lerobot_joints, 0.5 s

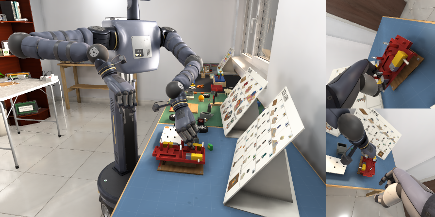R joints 70 84 -77 123 67 -52 31, 469 -330 943, 0 0 -100, 96 26 0, 16, tips 15 25 124, 15 69 126, 6 44 74, -10 40 66, -22 39 59. L joints 67 -11 -90 53 28 -52 20, 638 -160 819, 41 30 -86, -60 80 0, 5, tips 15 -33 124, 15 -61 125, 7 -45 63, -10 -42 56, -22 -42 51. Torso joints 680. Base. Camera 1120 -722 1216, -71 62 -33, 66 75 0
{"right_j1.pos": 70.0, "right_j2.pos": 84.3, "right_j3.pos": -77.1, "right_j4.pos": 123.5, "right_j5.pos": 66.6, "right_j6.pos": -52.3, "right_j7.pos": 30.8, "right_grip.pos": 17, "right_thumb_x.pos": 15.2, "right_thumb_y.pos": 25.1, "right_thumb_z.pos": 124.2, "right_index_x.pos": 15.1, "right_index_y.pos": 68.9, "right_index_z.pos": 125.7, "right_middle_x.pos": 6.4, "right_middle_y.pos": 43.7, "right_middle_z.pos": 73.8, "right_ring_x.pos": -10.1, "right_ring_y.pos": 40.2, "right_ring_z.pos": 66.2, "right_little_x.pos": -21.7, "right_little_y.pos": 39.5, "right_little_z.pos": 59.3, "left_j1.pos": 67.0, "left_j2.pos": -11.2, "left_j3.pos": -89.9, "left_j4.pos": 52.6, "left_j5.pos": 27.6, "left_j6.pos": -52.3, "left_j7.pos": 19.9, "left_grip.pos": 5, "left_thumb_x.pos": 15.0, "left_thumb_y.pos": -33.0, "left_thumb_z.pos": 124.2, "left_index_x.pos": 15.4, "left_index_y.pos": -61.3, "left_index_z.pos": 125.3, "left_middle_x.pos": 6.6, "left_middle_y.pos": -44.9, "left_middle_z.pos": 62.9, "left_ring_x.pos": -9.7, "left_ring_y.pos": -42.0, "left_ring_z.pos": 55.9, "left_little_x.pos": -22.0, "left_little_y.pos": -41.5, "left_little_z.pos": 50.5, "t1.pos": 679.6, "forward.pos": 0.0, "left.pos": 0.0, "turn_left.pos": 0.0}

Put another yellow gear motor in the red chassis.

{"right_j1.pos": 70.0, "right_j2.pos": 84.3, "right_j3.pos": -77.1, "right_j4.pos": 123.4, "right_j5.pos": 66.6, "right_j6.pos": -52.3, "right_j7.pos": 30.7, "right_grip.pos": 17, "right_thumb_x.pos": 15.2, "right_thumb_y.pos": 25.2, "right_thumb_z.pos": 124.2, "right_index_x.pos": 14.9, "right_index_y.pos": 68.5, "right_index_z.pos": 125.7, "right_middle_x.pos": 6.4, "right_middle_y.pos": 43.8, "right_middle_z.pos": 74.0, "right_ring_x.pos": -10.1, "right_ring_y.pos": 40.2, "right_ring_z.pos": 66.2, "right_little_x.pos": -21.4, "right_little_y.pos": 39.5, "right_little_z.pos": 59.4, "left_j1.pos": 66.7, "left_j2.pos": -11.5, "left_j3.pos": -90.1, "left_j4.pos": 52.0, "left_j5.pos": 27.5, "left_j6.pos": -52.1, "left_j7.pos": 19.8, "left_grip.pos": 0, "left_thumb_x.pos": 15.0, "left_thumb_y.pos": -32.0, "left_thumb_z.pos": 124.2, "left_index_x.pos": 15.4, "left_index_y.pos": -60.3, "left_index_z.pos": 125.3, "left_middle_x.pos": 6.6, "left_middle_y.pos": -44.4, "left_middle_z.pos": 63.1, "left_ring_x.pos": -10.2, "left_ring_y.pos": -41.4, "left_ring_z.pos": 56.6, "left_little_x.pos": -21.6, "left_little_y.pos": -41.6, "left_little_z.pos": 50.4, "t1.pos": 679.5, "forward.pos": 0.0, "left.pos": 0.0, "turn_left.pos": 0.0}
